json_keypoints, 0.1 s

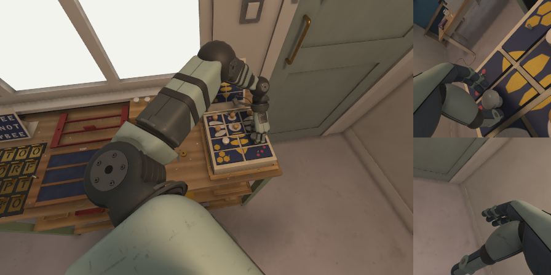R 430 -357 359, 0 0 -100, 100 0 0, 81, tips 13 -10 103, 18 89 104, 3 90 105, -11 90 102. L 508 194 102, 0 0 -100, 49 87 0, 40, tips 13 -13 104, 20 -66 105, 5 -65 105, -8 -34 54. Base. Head 47 58. Camera 102 50 715, 36 38 -85, 73 -69 0
{"right": {"points": [429.9, -356.8, 478.9, 379.3, -356.7, 358.9, 479.9, -356.7, 358.8], "thumb": [12.5, -10.3, 103.3], "index": [17.8, 89.0, 104.3], "middle": [3.3, 89.6, 105.3], "ring": [-10.6, 89.9, 102.2]}, "left": {"points": [508.3, 194.3, 222.2, 523.0, 219.9, 102.1, 493.5, 167.9, 102.3], "thumb": [13.4, -13.0, 104.2], "index": [19.6, -65.9, 105.2], "middle": [5.1, -65.1, 104.8], "ring": [-8.3, -34.2, 53.8]}, "base": [0.0, 0.0, 0.000], "head": [0.816, 1.019]}

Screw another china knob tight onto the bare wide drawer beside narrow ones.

{"right": {"points": [429.9, -356.9, 478.7, 379.5, -356.9, 358.8, 480.1, -356.9, 358.7]}, "left": {"points": [507.8, 194.4, 222.7, 508.4, 224.1, 102.6, 507.3, 164.0, 102.8], "thumb": [13.2, -13.3, 104.3], "index": [19.5, -66.0, 105.1], "middle": [5.0, -64.9, 104.7], "ring": [-8.3, -33.8, 55.8]}, "base": [0.0, 0.1, 0.000], "head": [0.814, 1.018]}
